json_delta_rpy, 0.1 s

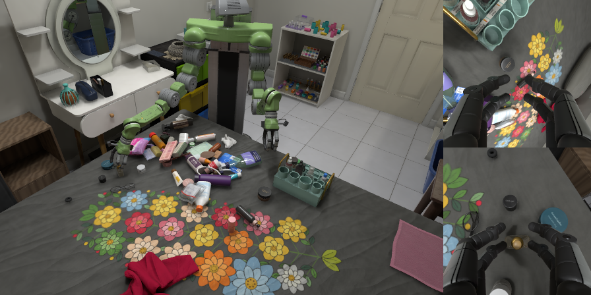R 666 -535 77, 30 -39 -87, -80 -60 0, 37, tips 19 -26 147, 18 27 146, -18 27 147, -18 -27 146. L 626 294 270, 49 8 -87, 84 22 50, 24, tips 18 20 147, 18 -20 147, -18 -20 147, -18 20 147. Base. Camera 1794 167 1163, -78 -8 -62, -13 99 3

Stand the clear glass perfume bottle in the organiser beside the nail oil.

{"right": {"position": {"x": 0.6, "y": -0.3, "z": -2.7}}}
